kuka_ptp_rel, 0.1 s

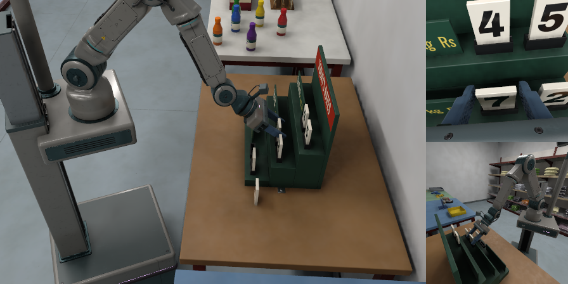R joints 30 36 -7 117 156 29 18, 590 -329 140, 74 -32 -59, -40 -92 0, 59. Torso joints 532. Base. Camera 38 -1204 1017, 26 69 -68, 94 -35 0

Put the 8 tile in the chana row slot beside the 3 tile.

PTP_REL {A1 0.04, A2 -0.59, A3 0.01, A4 0.48, A5 -0.14, A6 -0.09, A7 0.05}
